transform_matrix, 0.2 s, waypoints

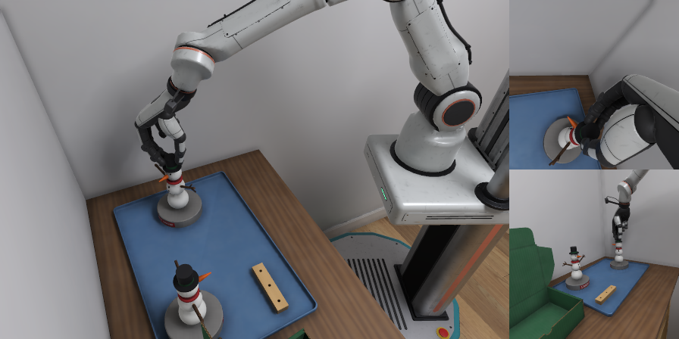R 741 32 215, -16 7 -98, 93 -32 -17, 24, tips 21 43 176, 34 88 178, 9 89 178, -15 61 80, -31 59 72. Base. Camera 544 743 814, -2 -74 -67, -100 2 1
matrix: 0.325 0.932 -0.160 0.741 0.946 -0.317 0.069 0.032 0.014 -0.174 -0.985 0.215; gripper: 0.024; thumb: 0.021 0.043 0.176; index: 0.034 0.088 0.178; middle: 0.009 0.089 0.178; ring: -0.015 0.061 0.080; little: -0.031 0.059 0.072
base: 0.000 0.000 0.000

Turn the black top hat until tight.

matrix: 0.601 0.787 -0.142 0.740 0.799 -0.591 0.108 0.033 0.001 -0.178 -0.984 0.215; gripper: 0.009; thumb: 0.024 0.057 0.173; index: 0.033 0.079 0.175; middle: 0.009 0.083 0.176; ring: -0.015 0.061 0.079; little: -0.030 0.059 0.072
